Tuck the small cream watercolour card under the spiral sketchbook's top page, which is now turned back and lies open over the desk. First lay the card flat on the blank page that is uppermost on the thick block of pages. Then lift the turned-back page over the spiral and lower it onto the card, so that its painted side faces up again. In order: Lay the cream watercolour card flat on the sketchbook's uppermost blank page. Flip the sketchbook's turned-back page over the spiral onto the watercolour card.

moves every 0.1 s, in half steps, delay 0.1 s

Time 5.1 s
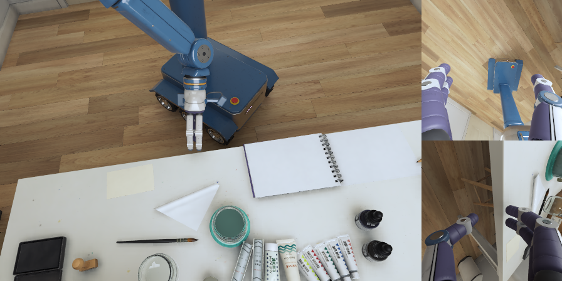C562 R468660333483572433498431427044t500469645i512530646m488530646e431550378 L621557469500600500439500421126t500575645i512426647m488426647e553485522

R373474514463550503500
R391472517467540504500
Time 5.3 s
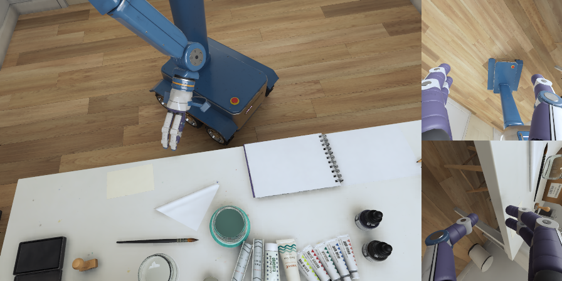C562 R454658334468562428483422440044t500469645i512530646m488530646e426554379 L621557469500600500439500421126t500575645i512426647m488426647e553485521

R415472518475530503500
R436474514481520502500
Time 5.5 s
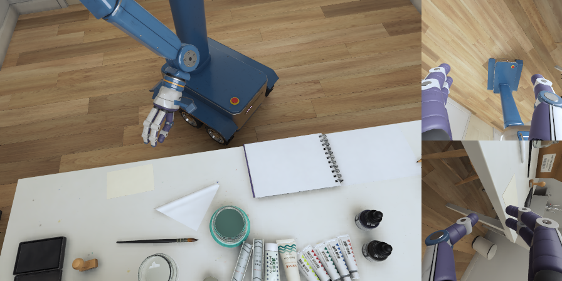C562 R444656335457553427477415452044t500469645i512530646m488530646e424556380 L621557469500600500439500421126t500575645i512426647m488426647e553485521

R460478508489512502500
R477484504
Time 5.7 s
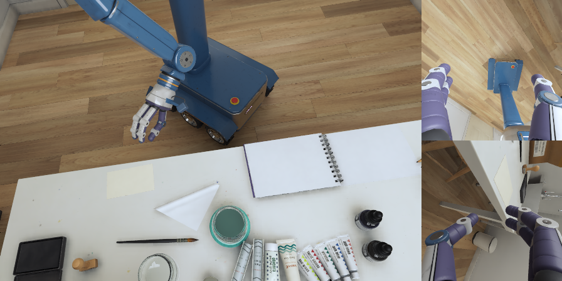C562 R440655337453549427474413459044t500469645i512530646m488530646e422557381 L621557469500600500439500421126t500575645i512426647m488426647e553485521

R485486501
hold
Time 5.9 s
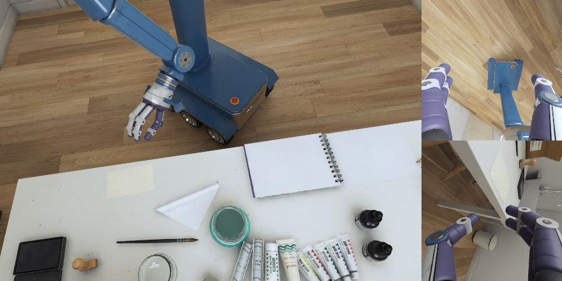C562 R439654337451548427474412460044t500469645i512530646m488530646e422557381 L621557469500600500439500421126t500575645i512426647m488426647e553485521

hold
hold
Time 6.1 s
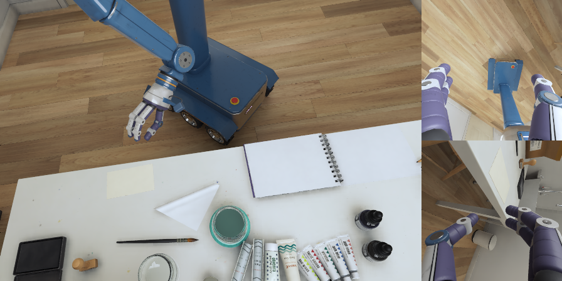C562 R439654337451548427474412460044t500469645i512530646m488530646e422557381 L621557469500600500439500421126t500575645i512426647m488426647e553485521

hold
R489488502
hold
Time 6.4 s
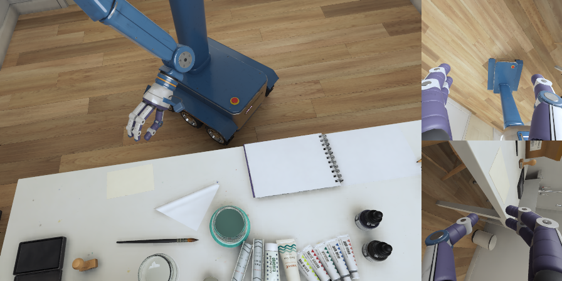C562 R439654337451548427474412460044t500469645i512530646m488530646e422557381 L621557469500600500439500421126t500575645i512426647m488426647e553485521

R489488502
hold
